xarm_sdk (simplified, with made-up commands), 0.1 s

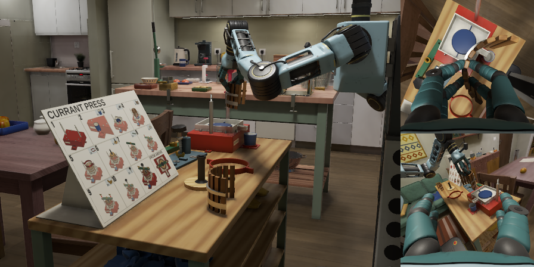R 304 -288 301, 51 84 -19, 81 -54 -22, 112, tips 19 -66 131, 19 66 131, -19 66 131, -19 -66 131. L 500 27 252, 20 -31 -93, -89 -46 -4, 2, tips 18 8 131, 19 -10 131, -19 -9 131, -19 9 131. Base. Camera 26 1590 424, 35 -91 -21, -93 -35 0
right.set_servo_cartesian([303.6, -288.5, 300.9, -130.9, -73.0, 8.4])
right.set_gripper_position(850)
right.move_thumb(18.6, -65.9, 131.1)
right.move_index(18.6, 65.7, 131.2)
right.move_middle(-18.6, 65.7, 131.2)
right.move_ring(-18.6, -65.7, 131.2)
left.set_servo_cartesian([500.3, 26.6, 251.8, -177.5, -21.8, -63.7])
left.set_gripper_position(14)
left.move_thumb(18.3, 8.5, 130.5)
left.move_index(18.6, -9.6, 130.9)
left.move_middle(-18.6, -9.3, 130.6)
left.move_ring(-18.6, 8.9, 130.8)
base.move(0.0, 0.0, 0.0)

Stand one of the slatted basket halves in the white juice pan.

right.set_servo_cartesian([303.3, -288.5, 301.0, -130.7, -73.1, 8.2])
left.set_servo_cartesian([546.1, -20.8, 238.1, -178.8, -20.6, -63.6])
left.set_gripper_position(0)
left.move_thumb(18.5, -5.4, 123.6)
left.move_index(18.6, 13.7, 117.7)
left.move_middle(-18.6, 12.7, 118.6)
left.move_ring(-18.6, -13.7, 117.9)
base.move(0.0, 0.2, 0.0)
